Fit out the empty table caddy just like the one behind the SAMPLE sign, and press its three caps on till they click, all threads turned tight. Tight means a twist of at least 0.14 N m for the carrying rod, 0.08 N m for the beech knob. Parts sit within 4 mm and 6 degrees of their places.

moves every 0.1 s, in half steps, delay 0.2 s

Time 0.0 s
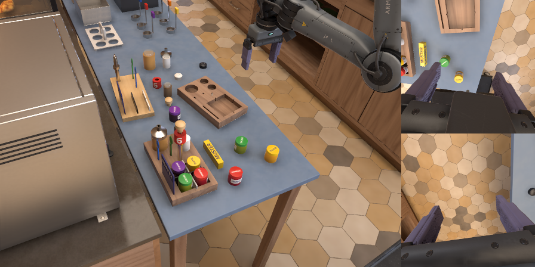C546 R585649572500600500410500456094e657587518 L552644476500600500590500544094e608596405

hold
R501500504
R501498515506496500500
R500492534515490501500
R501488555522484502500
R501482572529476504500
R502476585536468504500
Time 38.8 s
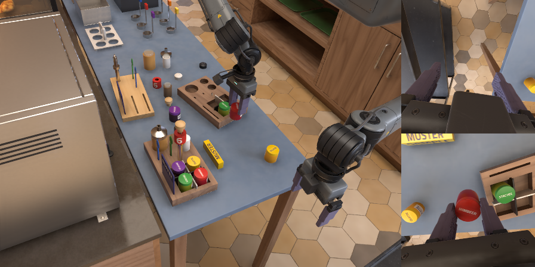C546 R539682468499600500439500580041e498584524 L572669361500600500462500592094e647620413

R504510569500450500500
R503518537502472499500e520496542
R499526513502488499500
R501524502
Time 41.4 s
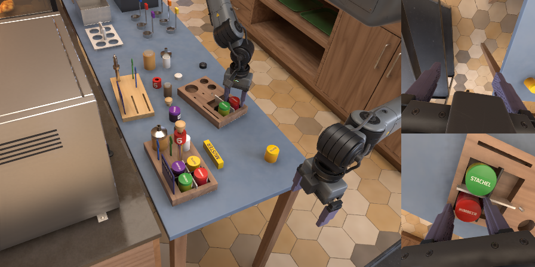C546 R540698492500600500406500533051e506583545 L572669361500600500462500592094e647620412

R498468501
R486472497500502500500
R462486491500504500500
R432498485500506500500
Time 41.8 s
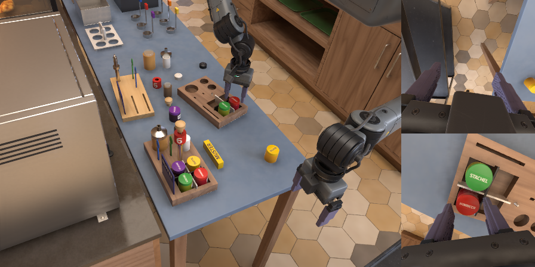C546 R540692492500600500406500533051e505579548 L572669361500600500462500592094e647620412

R404502478500508500500
R388500474500510500500
R381498474500510500500e475480473
R380500474500510500500
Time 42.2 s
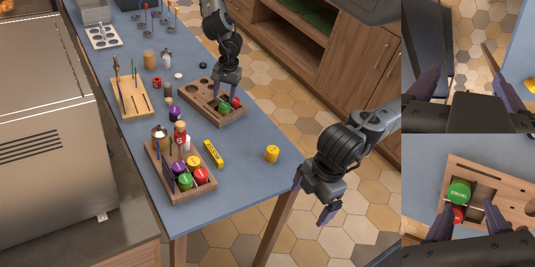C546 R523691488500600500408500538051e502576545 L572669361500600500462500592094e647620412

R381500472500510500500
R390502475500510500500
R407508479500508500500
R432514485500506500500
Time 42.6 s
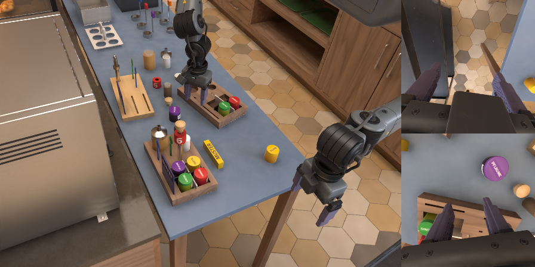C546 R500691482500600500410500544051e498573540 L572669361500600500462500592094e647620412

R463522492
R486520497
R497510499
R500502500
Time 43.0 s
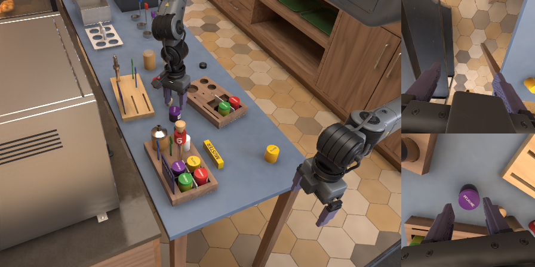C546 R484694479500600500413501549051e496575533 L572669361500600500462500592094e647620412

hold
hold
R501500502500502500500
R500502500500502500509
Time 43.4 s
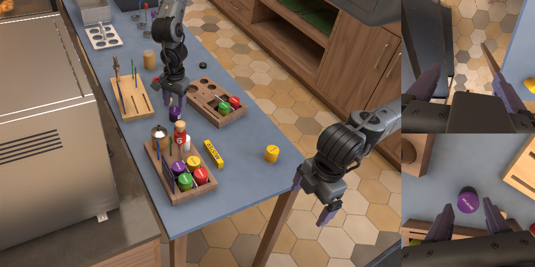C546 R484695479500600500412500548051e496575533 L572669361500600500462500592094e647620412

R500510500500504500500
R501516502500506500500
R503522501
R500522500
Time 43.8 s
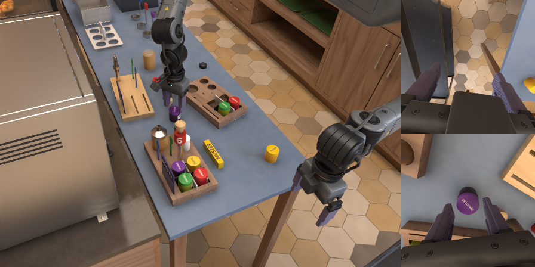C546 R484697479500600500414500551051e496576532 L572669361500600500462500592094e647620412

R499520498
R500516500
hold
hold
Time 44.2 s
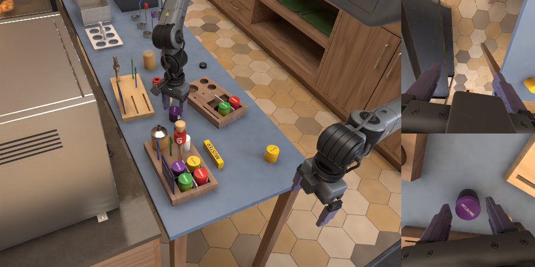C546 R484702479500600500414500551060e497579530 L572669361500600500462500592094e647620412

hold
R500500500500500500460
R500500500500500500460
R500500500500500500460
R500500500500500500460
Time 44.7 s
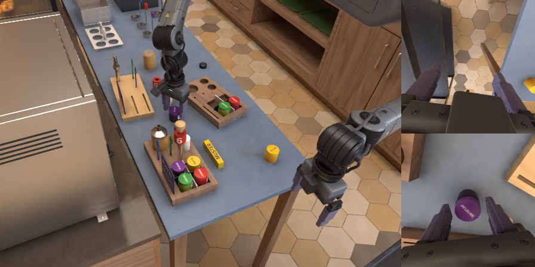C546 R484702479500600500414500551055e497579530 L572669361500600500462500592094e647620412

R500500500500500500460
R500500500500500500490
R500494500500500500490
R502484499500498500490
R515464505500492500500
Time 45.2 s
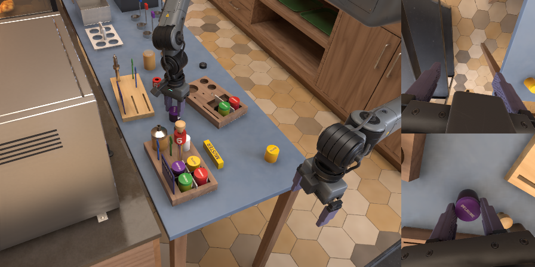C546 R484702479500600500414500551041e497579531 L572669361500600500462500592094e647620412

R535444513500482500500
R560440524502468499500e500456545
R585450533502454499500e505462547
R599468538500446500500e514476548
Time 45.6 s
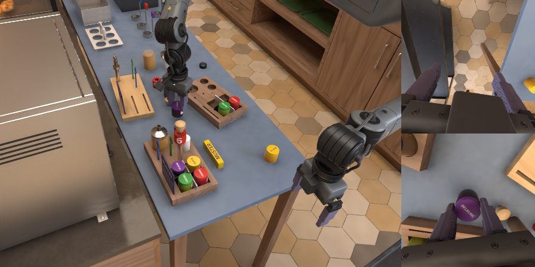C546 R490692481500600500410500543041e497572538 L572669361500600500462500592094e647620412

R607486541500442500500e518490542
R599496536499448498500e516496532
R581500529499458498500
R557502521500470500500
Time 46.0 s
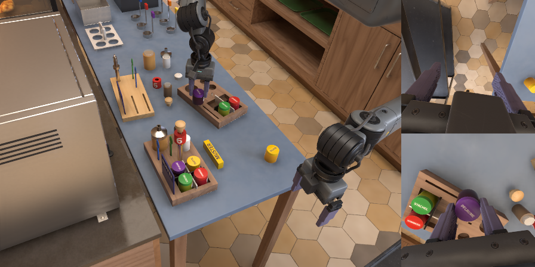C546 R509687488499600500400499508041e499569546 L572669361500600500462500592094e647620412

R530508512500482500500
R510508505
hold
hold
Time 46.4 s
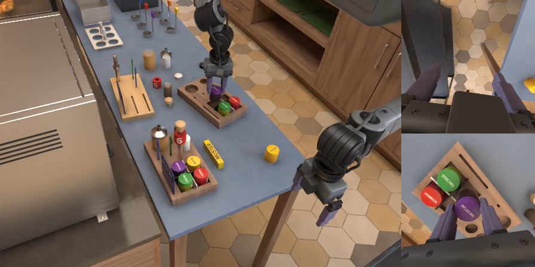C546 R522688493500600500401500483041e502570549 L572669361500600500462500592094e647620412

R500500500
hold
R500502500
R500506500
R500518500
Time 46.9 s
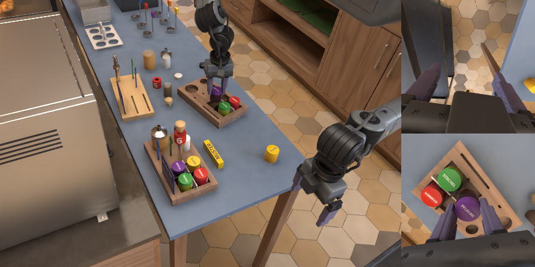C546 R522688493500600500401500483041e502570549 L572669361500600500462500592094e647620412

R500536500
R499542498
R500538500
R500524500
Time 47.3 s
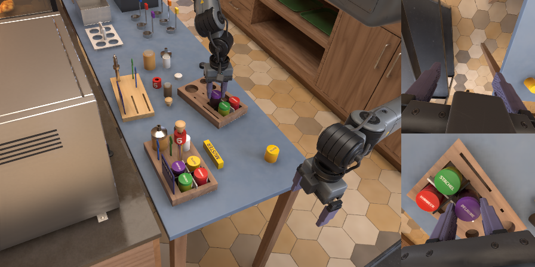C546 R522695493500600500401500483041e502574547 L572669361500600500462500592094e647620412

hold
hold
hold
R500502500500500500510
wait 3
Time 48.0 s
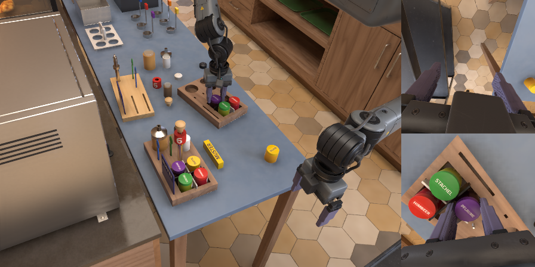C546 R522698493500600500401500483041e502576546 L572669361500600500462500592094e647620412

hold
hold
R500492500
R500480500
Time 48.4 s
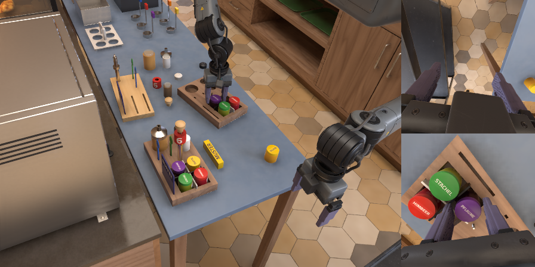C546 R522698493500600500401500483051e502576546 L572669361500600500462500592094e647620412

R499470498500502500500
R501466497
R512472485502514499500
R525486465500534500500
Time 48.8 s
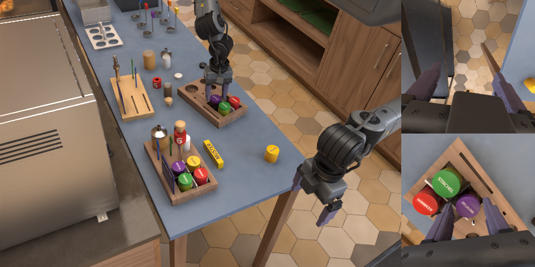C546 R522693493500600500401500484051e502573548 L572669361500600500462500592094e647620412

R545498438500554500500
R565502416500574500500e493560424
R574502400500588500500
R575500397500592500500
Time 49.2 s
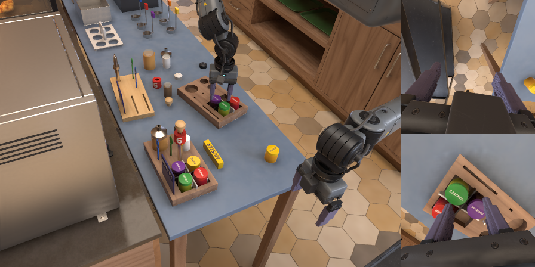C546 R528690486500600500400500508051e501577543 L572669361500600500462500592094e647620412

R576500399500594500500
R576500399500594500500
R577500399500594500500
R576500399500594500500e558564391
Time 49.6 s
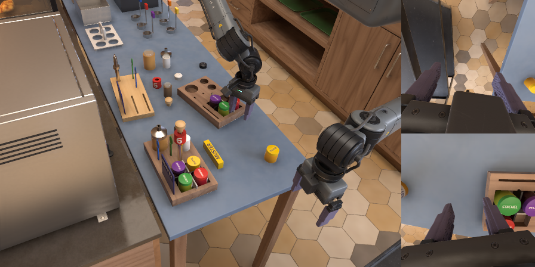C546 R546691461500600500434500575051e506598517 L572669361500600500462500592094e647620412

R571502405500588500500e544536383
R561508418500576500500e530510384
R542516442501556502500e518496410
R523524470500532500500e512496451
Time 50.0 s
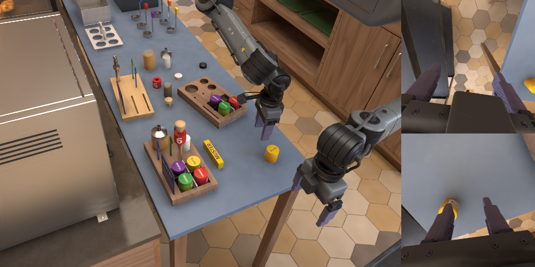C546 R562691440500600500495501600051e516607493 L573669361500600500462500592094e647620412

R508520488500514500500
R502510499
hold
hold
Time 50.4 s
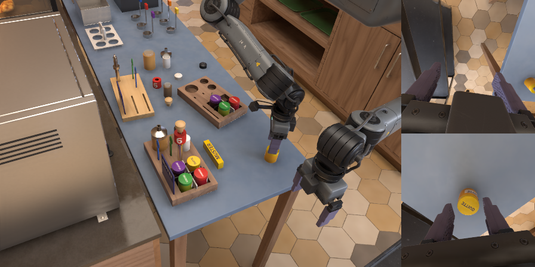C546 R567695434499600500516500599051e518607486 L572669361500600500462500592094e647620412

hold
R500508500500500500509
R499516498
R500522500
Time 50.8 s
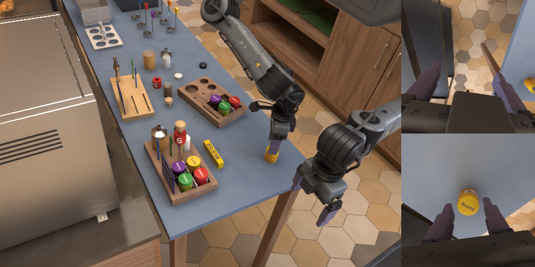C546 R567695434500600500516500599051e518607487 L572669361500600500462500592094e647620412

R500522500
R500518500499500498500
R500514500
R498508501500500500500
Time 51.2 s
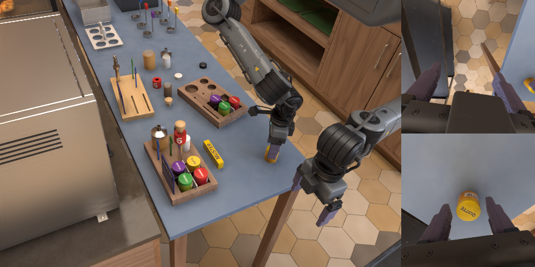C546 R567700434500600500516500599060e519608487 L572669361500600500462500592094e647620412

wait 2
R500500500500500500460
R500500500500500500460
R500500500500500500460
hold
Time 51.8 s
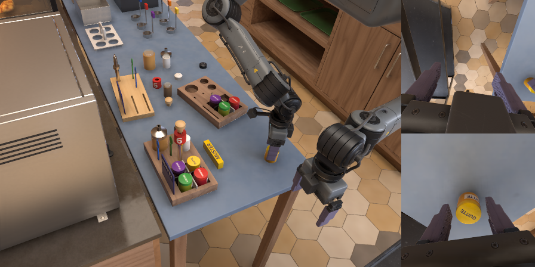C546 R567701434500600500516500599060e519608487 L572669361500600500462500592094e647620412

R500500500500500500460
R500500500500500500490
R500498500500500500490
R499488503500502500490
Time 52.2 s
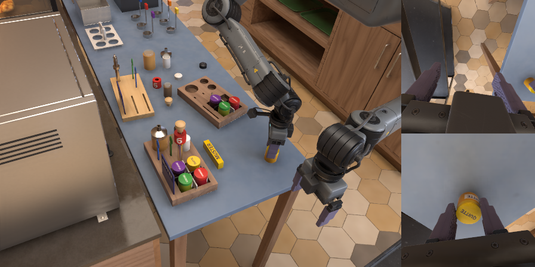C546 R567701434500600500516500599042e519608487 L572669361500600500462500592094e647620412

R496472508500506500500
R484448527500516500500e477488524
R472428551500532500500e452464531
R459430579500548500500e428440542
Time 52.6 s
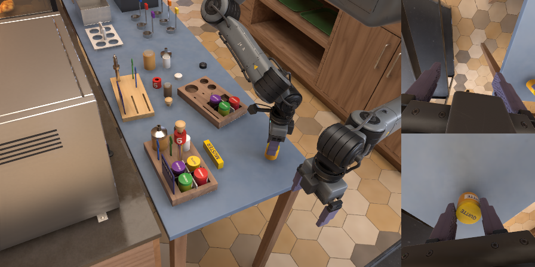C546 R566697435500600500520500598042e518607488 L572669361500600500462500592094e647620412

R450442600502560499500e433440572
R447466609502566499500e455458615
R448486611502568499500e478468641
R445496610500570500500e493464654
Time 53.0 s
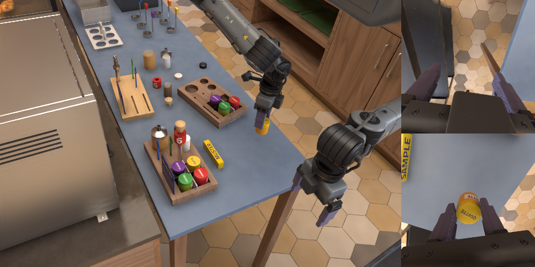C546 R555683456500600500560500580042e504595507 L572669361500600500462500592094e647620413

R443498611500570500500e508454659
R445500610500568500500e524444657
R447500609500566500500e538434648
R449500604500564500500e546432630
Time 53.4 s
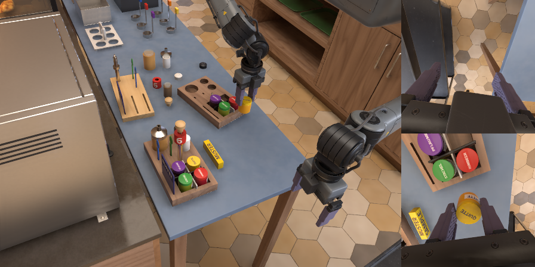C546 R543682480500600500593500538042e505586541 L572669361500600500462500592094e647620413

R452502595500558500500e548438606
R464508569500542500500e536456568
R479516540500526500500
R491524516500512500500
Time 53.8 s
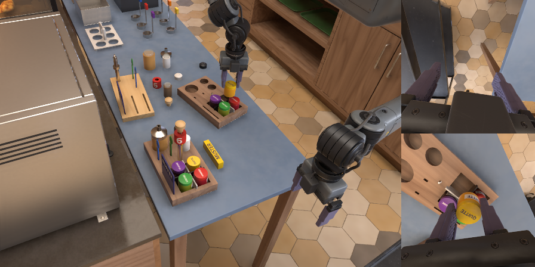C546 R533683500500600500600500497042e514573563 L572669361500600500462500592094e647620413

R498526505
R500516500
R500504500
hold
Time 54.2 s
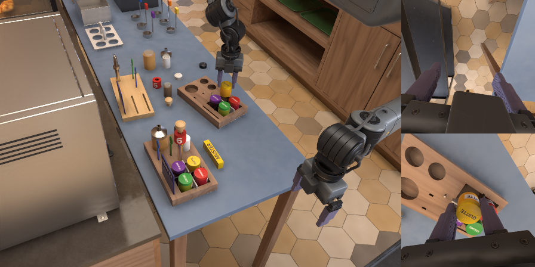C546 R532688503500600500600500491042e515573564 L572669361500600500462500592094e647620412

hold
R500504500498500501500
R499510498
R502526499
R501542497
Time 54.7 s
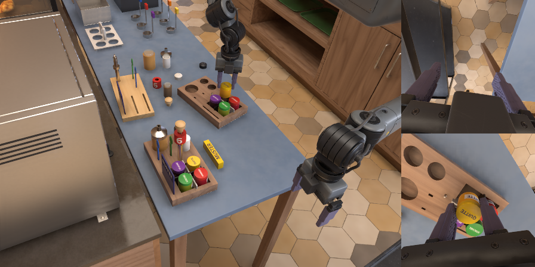C546 R532689503500600499600500491042e515574564 L572669361500600500462500592094e647620412

R500542500500498500500
R501530502
R499516503
hold
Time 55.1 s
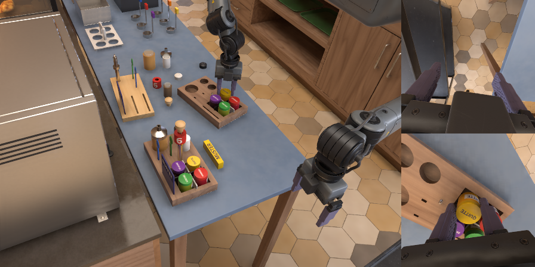C546 R532696502500600499600500492042e515578562 L572669361500600500462500592094e647620412

R500502500
hold
R500502500500500500510
hold
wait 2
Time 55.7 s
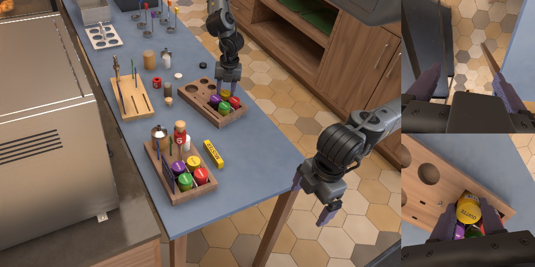C546 R532697502500600499600500492042e515579561 L572669361500600500462500592094e647620412

R500498500
R500488500
R500474500
R496450500
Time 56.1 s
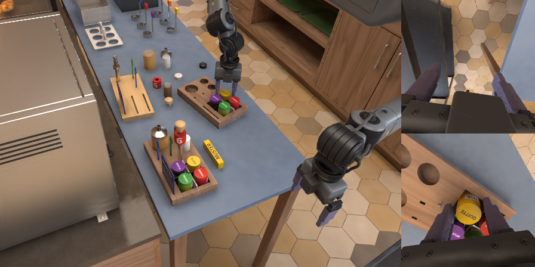C546 R532697502500600499600500492052e515578562 L572669361500600500462500592094e647620412

R487432499500498500500
R459432494500496500500e489460511
R433446491500492500500e480464499
R405468486500488500500
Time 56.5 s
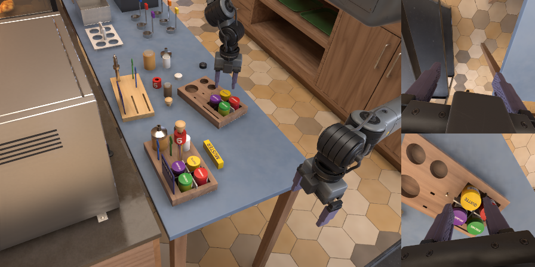C546 R530686502500600499600500493052e516574565 L572669361500600500462500592094e647620412

R389486484502486499500
R382496482502484499500
R382498482500484500500
R382500482500484500500
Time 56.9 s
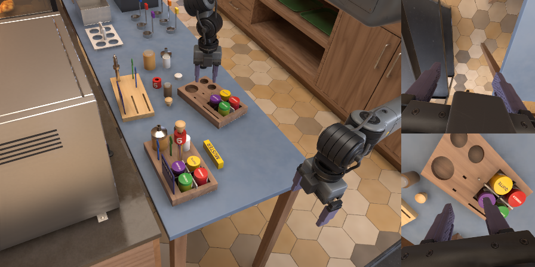C546 R508679499500600499600500502052e511568562 L572669361500600500462500592094e647620412

R382500482501484502500e464496454
R382500482501486502500e462496448
R380500483500486500500
R383500484500484500500
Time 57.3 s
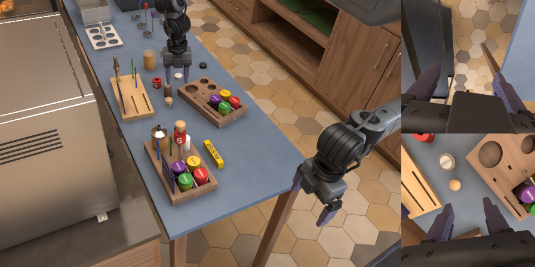C546 R482680495500600500599500515052e504568554 L572669361500600500462500592094e647620412

R383498484501484502500
R383500484501484502500
R385500483501486502500
R399500486501488502500
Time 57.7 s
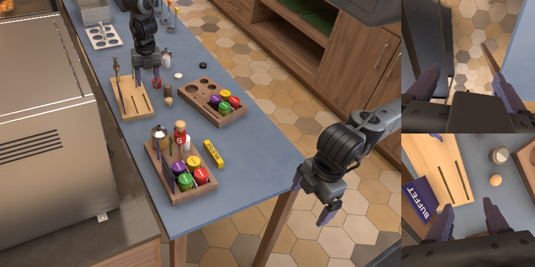C546 R457679491500600500596500526052e496568540 L572669361500600500462500592094e647620412

R419500490500490500500
R451502495503494501500
R478502498
R493502503501500502500
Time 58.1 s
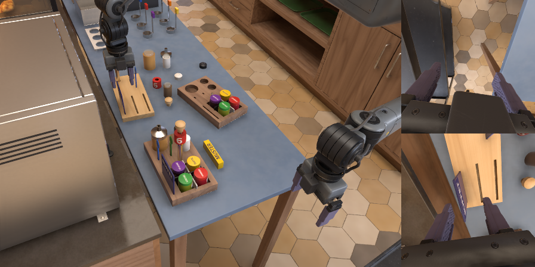C546 R436679488501600499594500535052e491571521 L572669361500600500462500592094e647620412

hold
R500500500500500500500
hold
R500502500500500500470
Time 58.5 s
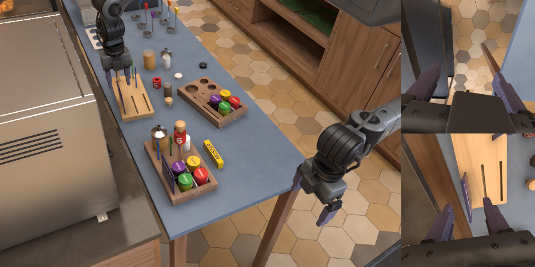C546 R435680488500600500594500535052e491571517 L572669361500600500462500592094e647620412

R500508500
R502518499
R501530497
R502538499
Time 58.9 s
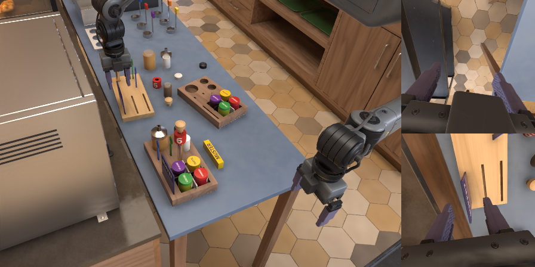C546 R435681488500600500594500535051e491572516 L572669361500600500462500592094e647620412

R502534499
R500526500
R498514501
hold
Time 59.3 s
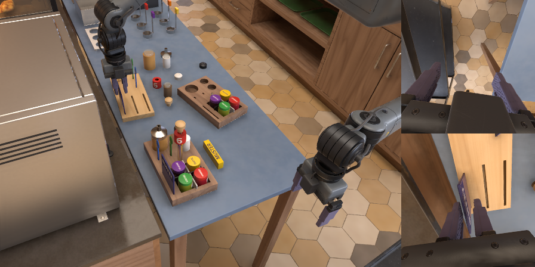C546 R435689488500600500594500535022e493577509 L572669361500600500462500592094e647620412

hold
hold
R500500500500500500478
hold
hold
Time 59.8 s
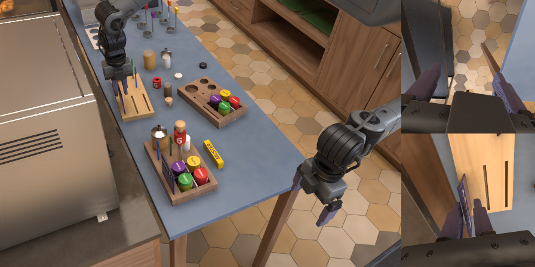C546 R435689488500600500594500535022e493578509 L572669361500600500462500592094e647620412

hold
hold
hold
R502500499
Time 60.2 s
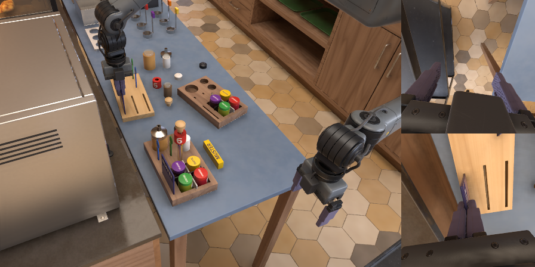C546 R435689488500600500594500535003e493578509 L572669361500600500462500592094e647620412

R500490500
R500476500
R502458499
R508450499500498500500e487458545
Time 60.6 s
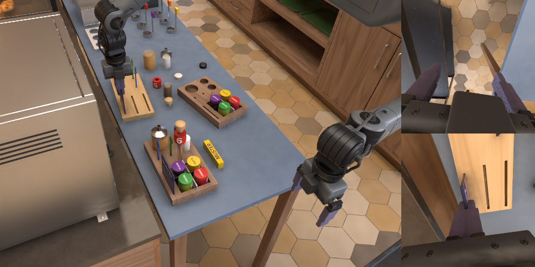C546 R435688488500600500594500535003e492577510 L572669361500600500462500592094e647620412

R531462497500496500500
R558482495499494498500
R587496493499490498500
R607500490500488500500
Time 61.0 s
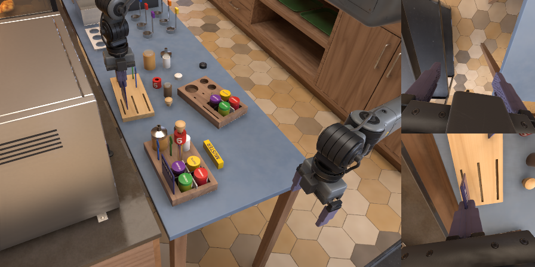C546 R440679487499600500593500537003e491569520 L572669361500600500462500592094e647620412

R617500488500486500500
R619500488499486498500
R619500488499486498500
R620500490499486498500e514498531
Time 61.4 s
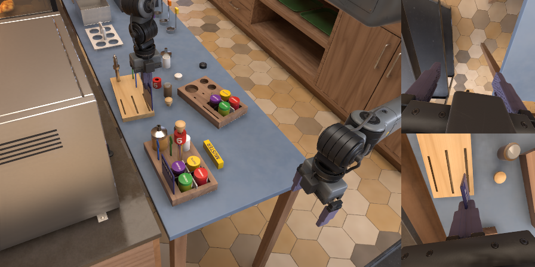C546 R463679485499600500589501546003e494568536 L572669361500600500462500592094e647620412

R620500490499486498500
R619500488500486500500
R620502490500486500500
R615500489499486498500
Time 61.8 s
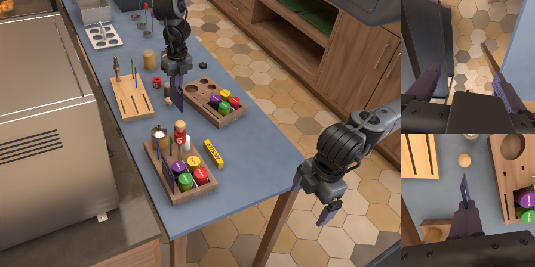C546 R489679483500600500584500555003e498568544 L572669361500600500462500592094e647620412

R601500490501488497500
R580502492500490500500
R549506495500494500500e498510490
R523510500
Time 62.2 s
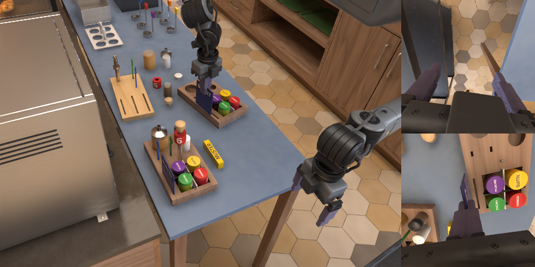C546 R513679481500600500578500563003e500572545 L572669361500600500462500592094e647620412

R506506498
hold
R500500500
hold
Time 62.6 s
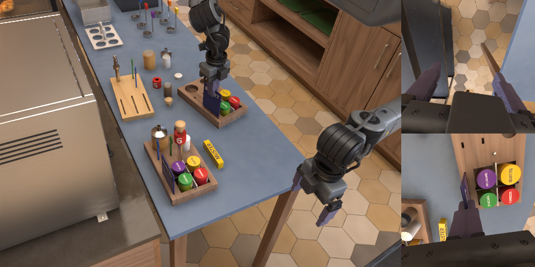C546 R518680480500600500577500564003e500574543 L572669361500600500462500592094e647620412

hold
R500504500
R501510502
R501514502
R498516501
R500518500
